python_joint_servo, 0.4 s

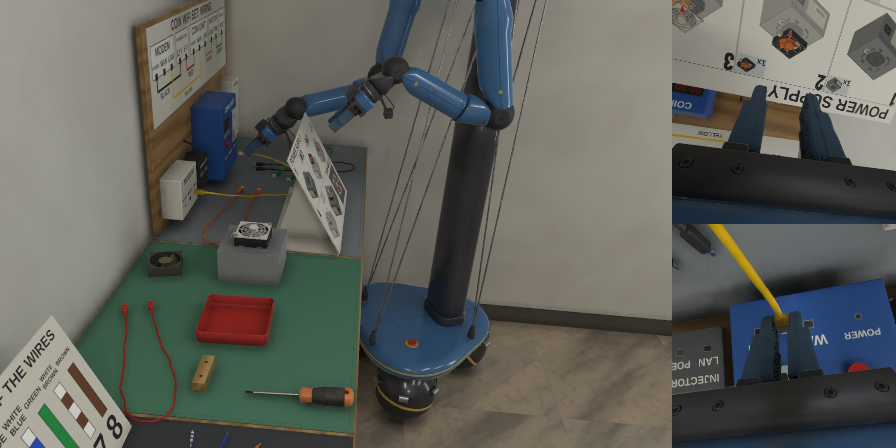R joints -5 5 75 -28 -43 42, 600 -238 95, 65 -26 -71, 37 93 0, 13. L joints -15 -22 138 0 -71 0, 426 121 298, 68 -18 -71, 26 96 0, 34. Torso joints 838. Base. Camera 955 1628 805, -31 -83 -46, -95 31 6
right.servo_j([-0.095, 0.092, 1.310, -0.496, -0.746, 0.729])
right.gripper.move(0.013)
left.servo_j([-0.269, -0.382, 2.405, -0.005, -1.241, 0.002])
left.gripper.move(0.034)
torso.move(0.838)
base.move(0.000, 0.000, 0.000)

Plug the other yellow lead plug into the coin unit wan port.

right.servo_j([-0.122, 0.191, 1.157, -0.543, -0.712, 0.800])
right.gripper.move(0.000)
left.servo_j([-0.271, -0.383, 2.406, -0.006, -1.241, 0.004])
